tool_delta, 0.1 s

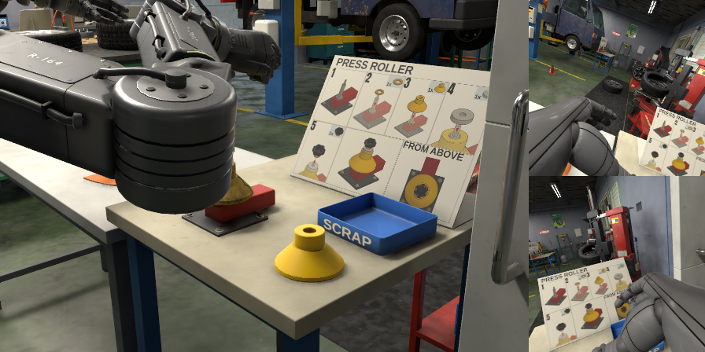R -17 122 863, 5 58 81, 99 -16 5, 37, tips 13 4 105, 13 70 105, 5 37 62, -9 34 55, -18 33 50. L -313 54 1190, 83 47 -28, -33 3 -94, 81, tips 13 10 103, 18 -89 104, 3 -89 105, -11 -90 102, -24 -88 86. Base. Camera 427, 0 32 95, 100 1 0

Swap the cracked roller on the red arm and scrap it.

R506487526508491480501t500500499i500505500m500499500r500499500l500500500 L500500500500500500500 B500500500
